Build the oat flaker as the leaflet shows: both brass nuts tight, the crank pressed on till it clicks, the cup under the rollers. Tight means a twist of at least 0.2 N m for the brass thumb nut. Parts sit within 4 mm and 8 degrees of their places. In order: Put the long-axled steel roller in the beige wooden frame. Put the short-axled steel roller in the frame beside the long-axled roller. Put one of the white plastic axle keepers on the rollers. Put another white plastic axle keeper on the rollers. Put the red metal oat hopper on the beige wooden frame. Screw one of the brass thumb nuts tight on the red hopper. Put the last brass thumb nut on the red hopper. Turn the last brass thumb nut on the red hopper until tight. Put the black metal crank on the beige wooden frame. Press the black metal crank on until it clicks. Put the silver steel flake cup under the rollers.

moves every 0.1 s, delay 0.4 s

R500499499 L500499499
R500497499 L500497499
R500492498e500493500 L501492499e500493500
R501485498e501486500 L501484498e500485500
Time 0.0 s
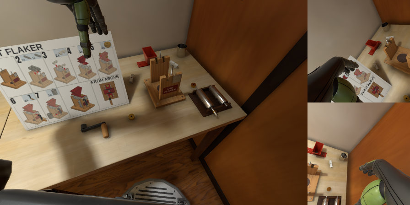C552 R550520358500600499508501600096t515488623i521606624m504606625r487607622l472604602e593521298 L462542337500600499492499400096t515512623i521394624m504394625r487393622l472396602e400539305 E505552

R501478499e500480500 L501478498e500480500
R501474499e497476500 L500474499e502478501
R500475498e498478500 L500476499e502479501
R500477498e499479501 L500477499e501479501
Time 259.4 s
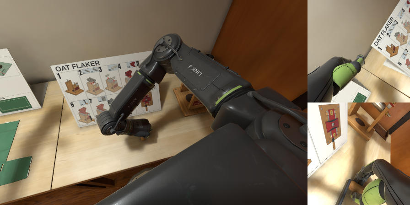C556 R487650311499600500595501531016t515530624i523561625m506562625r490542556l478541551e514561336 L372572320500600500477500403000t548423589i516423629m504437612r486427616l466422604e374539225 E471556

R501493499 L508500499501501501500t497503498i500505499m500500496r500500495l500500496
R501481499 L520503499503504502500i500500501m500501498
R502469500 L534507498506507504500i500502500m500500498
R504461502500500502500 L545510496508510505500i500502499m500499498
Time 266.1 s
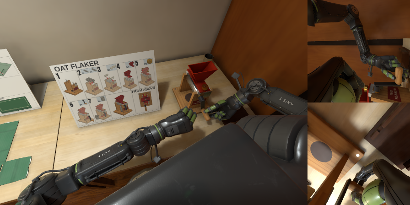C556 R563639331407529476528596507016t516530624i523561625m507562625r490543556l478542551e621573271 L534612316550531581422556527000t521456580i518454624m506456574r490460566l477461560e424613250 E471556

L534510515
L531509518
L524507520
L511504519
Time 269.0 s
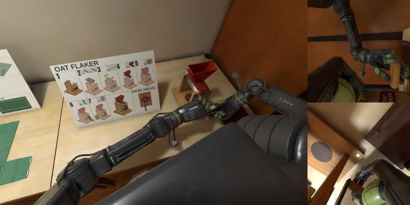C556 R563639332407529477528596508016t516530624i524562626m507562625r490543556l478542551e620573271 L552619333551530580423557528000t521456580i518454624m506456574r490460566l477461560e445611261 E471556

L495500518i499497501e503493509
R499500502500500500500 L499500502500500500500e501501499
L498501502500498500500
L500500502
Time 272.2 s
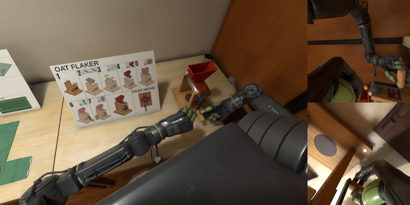C556 R557640330404513476512599503017t516530624i525562626m506563626r490543556l478542551e613591266 L534613317549531582421556526000t521456580i517452625m506456574r490460566l477461560e425614249 E471556

Rt500502500i500498500m500499500
Rt500499500i501501500m500501500
Rt500497500i500503500m500503500
Rt500495500i500505499m500505499
Rt500487500i500514499m500513499r500499502l501498503
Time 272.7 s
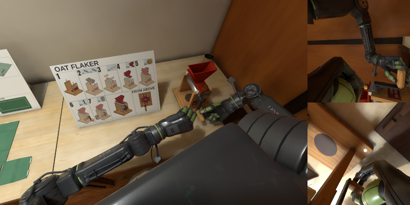C556 R557640330404513476512599503018t516530624i525563626m506563626r490543556l478542551e613591266 L534613317549531582421556526000t521456580i517452625m506456574r490460566l477461560e425614249 E471556

Rt500491500i499511499m500510499r500498506l501497505
Ri499507500r500499504l501497505
Ri499500500m500501500r500499503l500499505
Rr500500502
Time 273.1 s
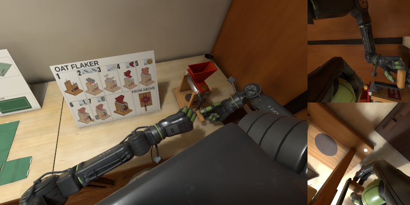C556 R557640330404513476512599504030t515524624i525569626m506569626r490543556l478542551e613591266 L534613317549531582421556526000t521456580i517452625m506456574r490460566l477461560e425614249 E471556

Rl500501503
Rr500500502l501500502
Rr500500502
Rr500500502
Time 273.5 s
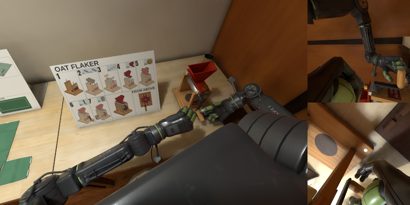C556 R557640330404513476512599504042t515518624i524576626m506576625r490541562l478539557e613591266 L534613317549531582421556526000t521456580i517452625m506456574r490460566l477461560e425614249 E471556

Rr500500502
R501499500
R511498502
R521496503r500499501
R527489499
R528483495e505492494
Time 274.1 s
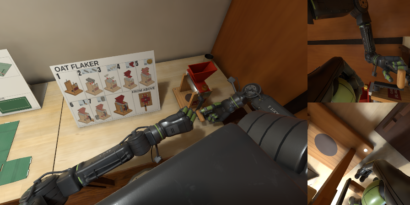C556 R558640330404513476512599504042t515518624i524575626m506576625r490541565l479539559e613591267 L534613317549531582421556526000t521456580i517452625m506456574r490460566l477461560e425614249 E471556

R523483493
R515486493
R507492496500499500500
R501497499
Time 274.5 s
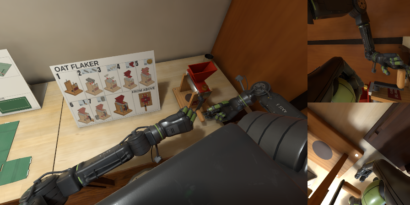C556 R569636330404513476512599504042t515518624i524575626m506576625r490540566l479539559e615587265 L534613317549531582421556526000t521456580i517452625m506456574r490460566l477461560e425614249 E471556

R499499500
hold
hold
Rt499497501i499505501m500495498
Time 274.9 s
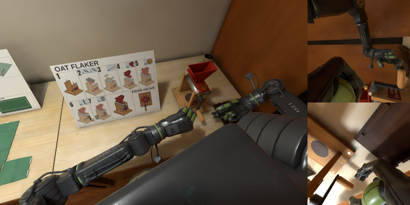C556 R573632329404513476512599504042t515518624i524575626m506576625r490540566l479539559e616585264 L534612317549531582421556526000t521456580i517452625m506456574r490460566l477461560e425614249 E471556

Rt500488502i497514502m499480487
Rt500477501i495524500m499473471
Rt500474498i493524497m500474456
Rt500481497i494516496m501486467
Rm501496479
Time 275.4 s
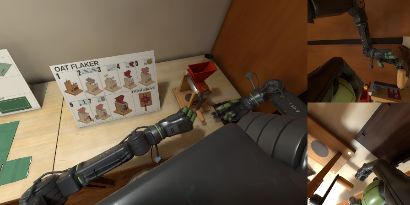C556 R573632329404513476512599504045t515515625i523581627m506569622r490540566l479539559e616585264 L534612317549531582421556526000t521456580i517452625m506456574r490460566l477461560e425614249 E471556

Rm500500492
hold
Rm500500498
R500497500t500505501i500490502
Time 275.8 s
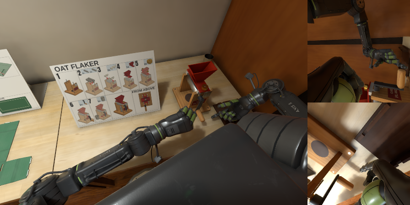C556 R573632329404513476512599504070t515489623i516605624m506543579r490540566l479539559e616585264 L534612317549531582421556526000t521456580i517452625m506456574r490460566l477461560e425614249 E471556

R501489506503501497500t500511501i500489502
R502480513506502494500t500508501i500490501
R504470520509503491500t500506500i500494500e504492503
R505463525511504489500t500505500e505490506
R506460528512504489500t500506501i500495501m500500499r500500499e505489510
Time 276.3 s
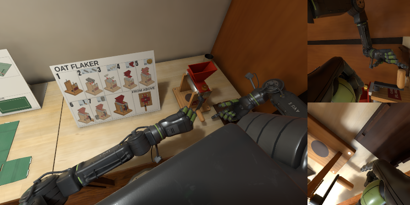C556 R573631329404513476513599504066t515491624i515600625m506544574r490540566l479539559e616585264 L534612317549531582421556526000t521456580i517452625m506456574r490460566l477461560e425614249 E471556

R506460530512504488500t500503500i499500500m501500500r500501500e505488513
R506463532512504488500m500500501e505487517
R507469534512504488500i500502500m500500501e504487520
R507475537512504487500e503486522
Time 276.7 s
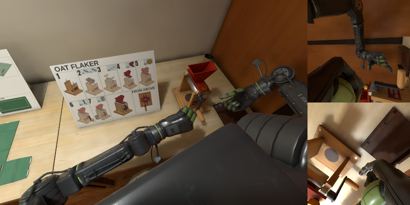C556 R575619339406530484527595517053t515500624i515592625m506543574r490540566l479539559e618580266 L534612317549531582421556526000t521456580i517452625m506456574r490460566l477461560e425614249 E471556

R507480540512505487500e502486523
R508486542512505487500r500499500e500487525
R509491544511504487500
R509495546511504487500
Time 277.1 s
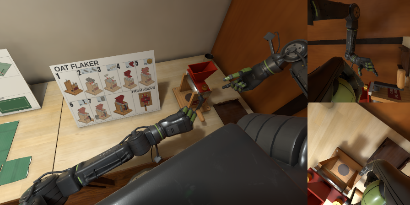C556 R579605354413549496545583532051t515502624i515592625m506543575r490541566l479539559e620574275 L534612317549531582421556526000t521456580i517452625m506456574r490460566l477461560e425614249 E471556

R509498546511505486500
R509499545512505486500
R508502545512504486500
R508507543511504486500
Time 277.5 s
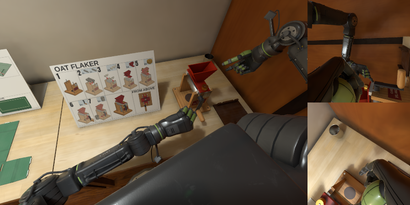C556 R583600374424564511562566541051t515502624i515592626m506543575r490540566l479539559e620566286 L534612317549531582421556526000t521456580i517452625m506456574r490460566l477461560e425614249 E471556

R509511542510505485500
R509517540510505485500
R508523539511505485500
R507528536510505485500e477486536 Le502500501
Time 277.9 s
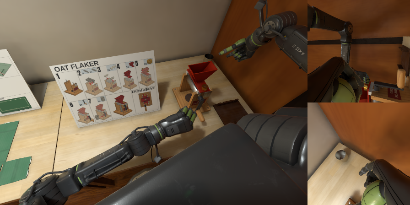C556 R588601395440575526576544547051t515502624i515592626m506543575r490540566l479539559e617557298 L534612317549531582421556526000t521456580i517452625m506456574r490460566l477461560e425614249 E471556

R507531535509505485500e472494539
R505536531508504487500e469505537 Le501500501
R501535524506503491500
R501531512
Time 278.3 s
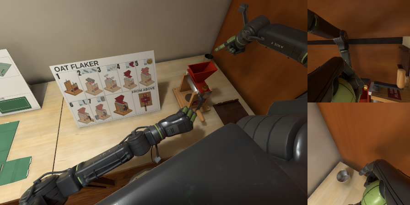C556 R592609414459581542586519547051t515502624i515592626m506543575r490540566l479539559e610548311 L534613317549531582421556526000t521456580i517452625m506456574r490460566l477461560e425614248 E471556

R500523504
R501512499501501499500
L500499498
hold
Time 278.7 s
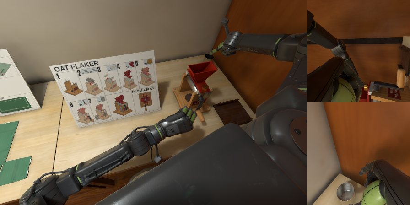C556 R593624427474582551590501544051t515502624i515592626m506543575r490540566l479539559e598551325 L534613317549531582421556526000t521456580i517452625m506456574r490460566l477461560e425614248 E471556

hold
hold
hold
hold
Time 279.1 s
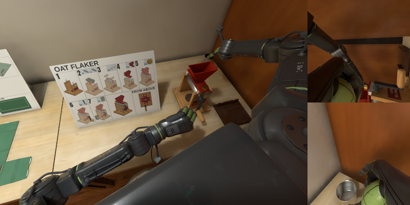C556 R594629428475582552590500543051t515502624i515592626m506543575r490540566l479539559e596553326 L534613317549531582421556526000t521456580i517452625m506456574r490460566l477461560e425614248 E471556

R501498497
hold
hold
hold
R496505503
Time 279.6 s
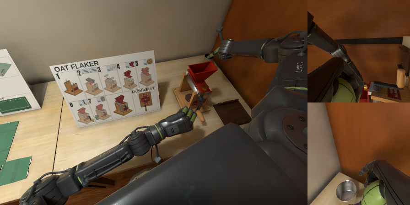C556 R594629427475582552590500543051t515502624i515592626m506543575r490540566l479539559e596553326 L534613317549531582421556526000t521456580i517452625m506456574r490460566l477461560e425614248 E471556

R494511508500499500500
R493515509
R494515509
R495512507
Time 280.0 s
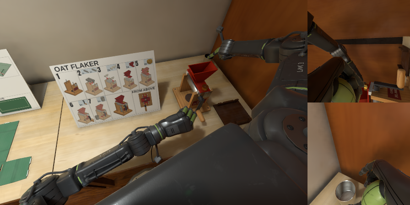C556 R594630428475582552590500543051t515502624i515592626m506543575r490540566l479539559e595553327 L534613317549531582421556526000t521456580i517452625m506456574r490460566l477461560e425614248 E471556

R497509505
R498504502
hold
hold
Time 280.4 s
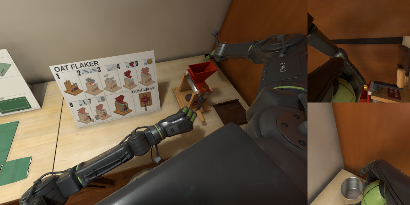C556 R591637432475582551590500544051t515502624i515592626m506543575r490540566l479539559e588558331 L534613317549531582421556526000t521456580i517452625m506456574r490460566l477461560e425614248 E471556

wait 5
Rt500505500i500496500
hold
R499498498t500505500
Rt500505500i500497500
Rt500505500i500496500
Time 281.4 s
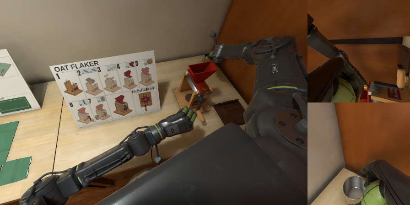C556 R591639434475582552590500544050t515503624i515591626m506543575r490540566l479539559e586559333 L534613317549531582421556526000t521456580i517452625m506456574r490460566l477461560e425614248 E471556

hold
Rt500504500i500496500
Rt500504500i500496500
Ri500496500
Rt500503500i500496500
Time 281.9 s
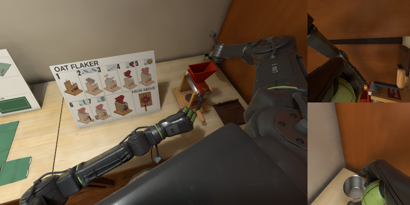C556 R591639434475582552590500544039t515510624i515586626m506543575r490540566l479539559e586559333 L534613317549531582421556526000t521456580i517452625m506456574r490460566l477461560e425614248 E471556

Rt500501500i500498500
Rt500506500i500494500m500500498r500501499l500500499
Rt501511499i501490499m500500497r500500497l500500497
Rt501512499i501489499m500500497
Rt501513498i501487498m500500497r500500497
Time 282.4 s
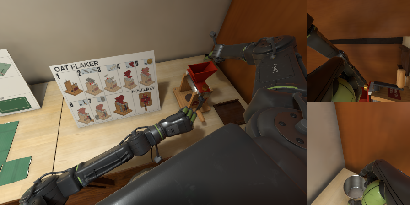C556 R591639434475582552590500544034t515513624i515581626m506544574r490540566l479539559e586559333 L534613317549531582421556526000t521456580i517452625m506456574r490460566l477461560e425614248 E471556

Rm500500497r500500497l501501498
Rm500500497r500500497l501501498
Rm500500497r500500497l501501498
Rm500500497r500500497l500500498
R499491498
R499479498m500500497r500501497l500500498
R501471492500498500500
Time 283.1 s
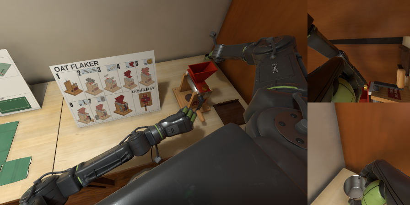C556 R591639433475582551590500544033t515514624i515580625m506544569r490540560l479540555e586559332 L534613317549531582421556526000t521456580i517452625m506456574r490460566l477461560e425614248 E471556

R502469481500493500500
R504475468500488500500m500501498r499501499l500501499
R504487458501484501500
R504496453501482501500
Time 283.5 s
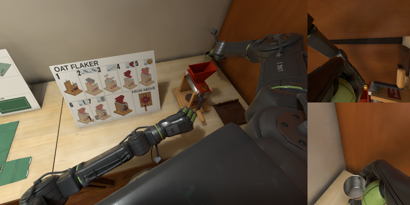C556 R591632432474582551589500545033t515514624i515580625m506544565r490541557l479540552e590555330 L534613316549531582421556526000t521456580i517452625m506456574r490460566l477461560e425614248 E471556

R504499453500481500500r500502499l500501499
R503500453500480500500
R503500453500480501500
R503500452500481501500
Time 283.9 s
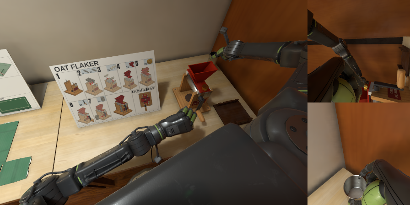C556 R592626416464582545578500563033t515514624i515580625m506545563r490541556l478541551e608551314 L534613317549531582421556526000t521456580i517452625m506456574r490460566l477461560e425614248 E471556

R501499452500481501500e515492464
R500499459500484500500e508484477 Le502500500
R500498471501488500500e502477492 Le502501501
R498500479500491500500
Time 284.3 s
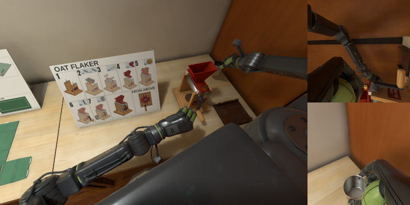C556 R594626396453582533557500582033t515514624i515580625m506545563r490543556l478542551e619550295 L534613317549531582421556526000t521456580i517452625m506456574r490460566l477461560e425614248 E471556

R497499482500493500500
R497500482500493500500
R497500477500491501500
R495500465500487501500
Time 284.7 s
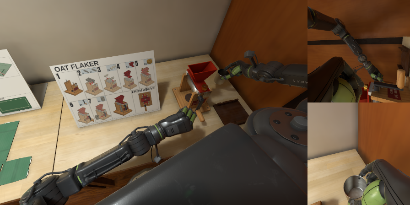C556 R594626383448582523540500592033t515514624i515580625m506545563r490543556l478542551e621542289 L534613317549531582421556526000t521456580i517452625m506456574r490460566l477461560e425614249 E471556

R494499456500483500500
R494499453500482500500
R493499454499481500500
R492500457499481500500
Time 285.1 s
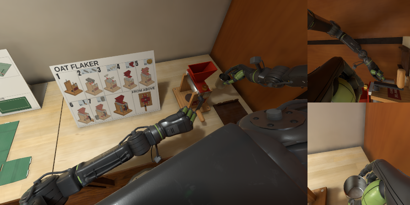C556 R593626371444582515526500596033t515514624i515580625m506545563r490543556l478542551e619532290 L534613317549531582421556526000t521456580i517452625m506456574r490460566l477461560e425614248 E471556

R487500467500481500500
R477500488500482500500
R471501508500484500500
R471504522500489500500
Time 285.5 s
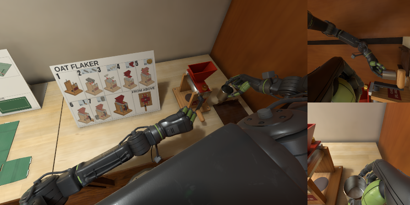C556 R590626352443582499499500600033t515514624i515580625m506545563r490543556l478542551e618525289 L534613317549531582421556526000t521456580i517452625m506456574r490460566l477461560e425614249 E471556

R476506527500494500500
R480507528e495517521
R483507526e494515520
R486506522e495514516
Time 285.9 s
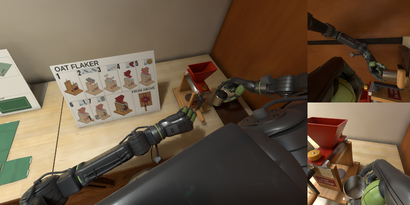C556 R580627352444582486476500597033t515514624i515580625m506545563r490543556l478542551e616527295 L534613317549531582421556526000t521456580i517452625m506456574r490460566l477461560e425614249 E471556

R490503516e497511510
R495500507e498506506
hold
hold
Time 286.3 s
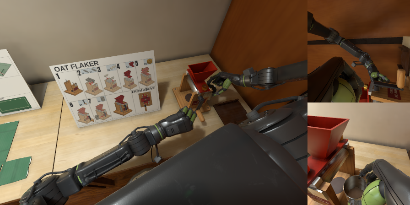C556 R572631364444582485474500597033t515514624i515580625m506545563r490543556l478542551e614534303 L534613317549531582421556526000t521456580i517452625m506456574r490460566l477461560e425614248 E471556

R493500497
R487502496
R484502495
R485502495
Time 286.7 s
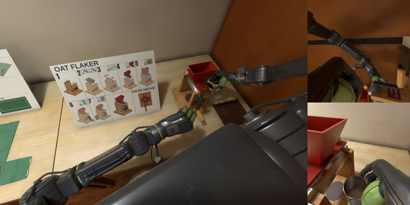C556 R571632366444582485474500597033t515514624i515580625m506545563r490543556l478542551e613535304 L534613317549531582421556526000t521456580i517452625m506456574r490460566l477461560e425614248 E471556

R489503496
R494503497
R497501498t500513499
hold
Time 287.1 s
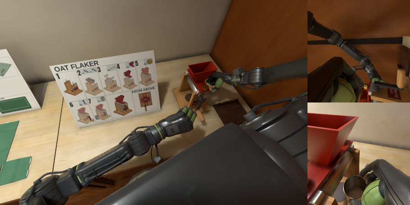C556 R565633364444582485474500597033t515514624i515580625m506545563r490543556l478542551e614536304 L534613317549531582421556526000t521456580i517452625m506456574r490460566l477461560e425614248 E471556

hold
hold
hold
hold
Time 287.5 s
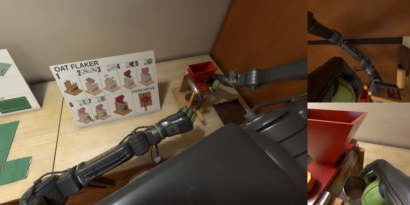C556 R563634364444582485474500597033t515514624i515580625m506545563r490543556l478542551e614537304 L534613317549531582421556526000t521456580i517452625m506456574r490460566l477461560e425614248 E471556

R499500499
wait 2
Rt500510499i501491499
Rt500503500i500497500
Rt500499500i500501500
Rt500497500i500503500
Rt500495500i500505500
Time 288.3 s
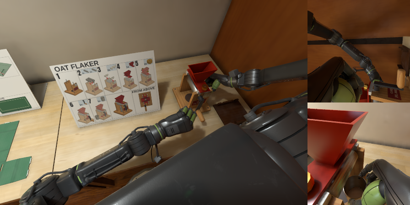C556 R563635364444582485474500597034t515513624i515581625m506545563r490543556l478542551e614538304 L534613317549531582421556526000t521456580i517452625m506456574r490460566l477461560e425614248 E471556

Rt500494500i500505500m500499505r500498504l500498504
Rt500496500i500503500m500500506r500499504l500499503
Rm500500506r500498507l501498506
Rm500500506r500500504
Rm500499505r500500504l500500503
Rr500500502l500500502
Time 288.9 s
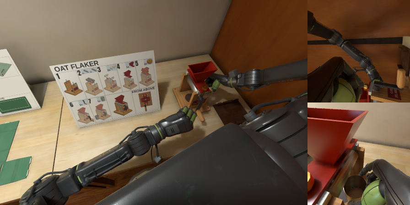C556 R563635364444582485474500597042t515508625i515586625m506544566r490542558l478541552e614538304 L534613317549531582421556526000t521456580i517452625m506456574r490460566l477461560e425614248 E471556

Rm500500502r500500502l500500502
Rl501499502
R501499499t500505500i500494500r500499502
R509501501t500511500i500488500
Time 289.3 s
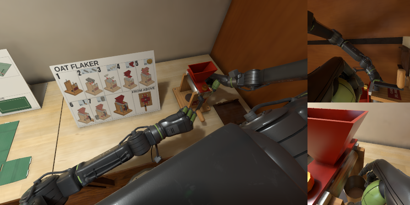C556 R563635364444582485474500597043t515507624i515587625m506543573r490541564l478540557e614538304 L534613317549531582421556526000t521456580i517452625m506456574r490460566l477461560e425614248 E471556

R517503503t500511500i500488500
R516503504500500498500t500510500i500488500
R511503503501500495500t500509500i500490500
R505503501502500493500t500509500i500495500
R501502499502500493500t500499500
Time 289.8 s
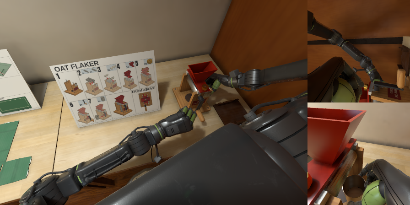C556 R566635365445582485474500597033t515514625i515579625m506544574r490540566l479539559e614538305 L534613317549531582421556526000t521456580i517452625m506456574r490460566l477461560e425614248 E471556

R499502498502500493500t501504499i501493499m500500499r500500499l500500499
R498502498502500493500t500502500i500498500m499500500r499500500l500500501
R498502498502500493500t500506499i500496499m500500499r500500499l500500499
R498502499502500493500t499502500i499502500m500500501r500500501l500500501e499497501
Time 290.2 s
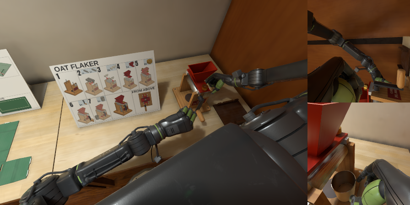C556 R570638366451586487474500597017t515524625i515569625m506544574r490540566l479539559e613538305 L534613317549531582421556526000t521456580i517452625m506456574r490460566l477461560e425614248 E471556

R499502499502500493500
R499502498502500493500
R498502499502500493500
R497502498502500494500
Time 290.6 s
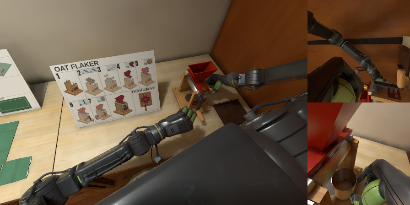C556 R570639366460591489474500597012t515527624i516565625m506544574r490540565l479539559e613537305 L534613317549531582421556526000t521456580i517452625m506456574r490460566l477461560e425614248 E471556

R495502497
R492501497500500500500
R492501497499500503500
R493499497499500505500t501500500
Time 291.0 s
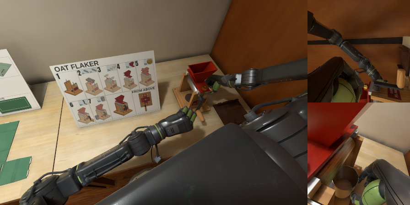C556 R570641366470595492474500597013t515527624i515567625m506544575r490540566l478539560e614538304 L534613317549531582421556526000t521456580i517452625m506456574r490460566l477461560e425614248 E471556

R494499497499500505500
R493499497499500505500
R493499497499500505500
R493499497499500505500
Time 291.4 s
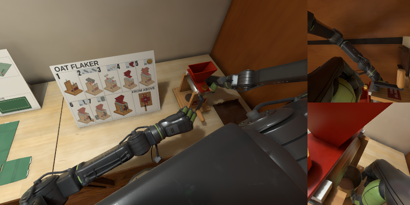C556 R567642365468594491474500597013t514527624i515567625m506544575r490540566l478539560e614540304 L534613317549531582421556526000t521456580i517452625m506456574r490460566l477461560e425614248 E471556

R493499497499500505500
R493499497498500505500
R493499497499500504500
R495499497499500503500
